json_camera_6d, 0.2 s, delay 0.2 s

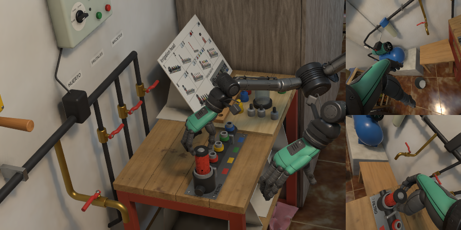R 88 104 1768, 9 84 54, -95 23 -21, 41, tips 15 18 124, 24 75 125, 6 74 125, -10 43 56, -22 42 51. L 276 167 1345, 12 84 54, 98 -18 7, 96, tips 15 12 123, 21 -106 124, 4 -106 125, -13 -107 122, -28 -104 102. Base. Camera 1970, -11 -83 -54
{"right": {"position": [0.088, 0.104, 1.768], "rotation": [0.304, 0.489, -0.817, -0.949, 0.234, -0.213], "gripper": 0.041, "thumb": [0.015, 0.018, 0.124], "index": [0.024, 0.075, 0.125], "middle": [0.006, 0.074, 0.125], "ring": [-0.010, 0.043, 0.056], "little": [-0.022, 0.042, 0.051]}, "left": {"position": [0.276, 0.167, 1.345], "rotation": [-0.153, -0.518, 0.842, 0.981, -0.180, 0.068], "gripper": 0.096, "thumb": [0.015, 0.012, 0.123], "index": [0.021, -0.106, 0.124], "middle": [0.004, -0.106, 0.125], "ring": [-0.013, -0.107, 0.122], "little": [-0.028, -0.104, 0.102]}, "base": [0.000, 0.000, 0.000]}

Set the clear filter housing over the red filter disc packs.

{"right": {"position": [0.093, 0.060, 1.760], "rotation": [0.288, 0.494, -0.821, -0.954, 0.225, -0.199], "gripper": 0.064, "thumb": [0.015, 0.005, 0.124], "index": [0.024, 0.087, 0.125], "middle": [0.006, 0.088, 0.125], "ring": [-0.010, 0.042, 0.060], "little": [-0.022, 0.041, 0.054]}, "left": {"position": [0.276, 0.167, 1.345], "rotation": [-0.153, -0.518, 0.842, 0.981, -0.180, 0.068], "gripper": 0.096, "thumb": [0.015, 0.012, 0.123], "index": [0.021, -0.106, 0.124], "middle": [0.004, -0.106, 0.125], "ring": [-0.013, -0.107, 0.122], "little": [-0.028, -0.104, 0.102]}, "base": [0.000, 0.000, 0.000]}
